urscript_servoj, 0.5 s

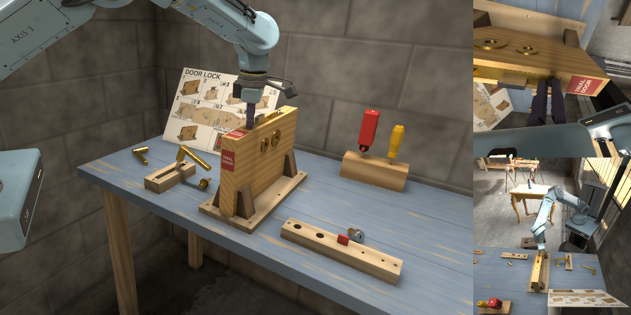R joints 24 52 42 76 -57 77 -148, 672 -22 241, 0 0 -100, -54 -84 0, 7. Torso joints 577. Base. Camera 353 -684 486, 36 83 -42, 92 -38 5
servoj([0.4245, 0.9025, 0.7415, 1.3264, -1.0022, 1.3511, -2.5780])
rq_move(228)
set_torso([0.577])
set_base([0.000, 0.000, 0.0000])

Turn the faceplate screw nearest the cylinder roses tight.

servoj([0.3396, 0.8492, 0.5692, 1.3362, -0.8310, 1.2838, -1.6070])
rq_move(255)
set_base([0.000, 0.000, 0.0001])
